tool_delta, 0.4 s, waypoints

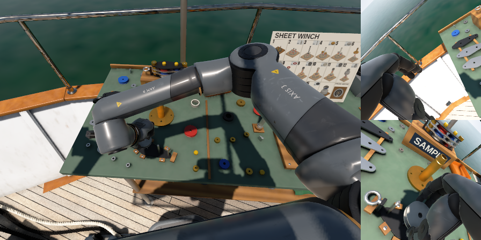R -138 529 296, 0 100 0, 34 0 94, 47, tips 18 15 124, 26 78 125, 6 79 125, -14 43 57. L -501 268 206, 0 100 0, 17 0 -99, 96, tips 17 13 122, 29 -106 123, 6 -107 125, -13 -40 67. Base. Head -10 54. Camera 606, 0 81 59, 100 0 0

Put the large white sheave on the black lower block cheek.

R500500535500500500486t502519497i499491499m500490498r500500500 L500499500t500500500r500500500 B500500499 E501500
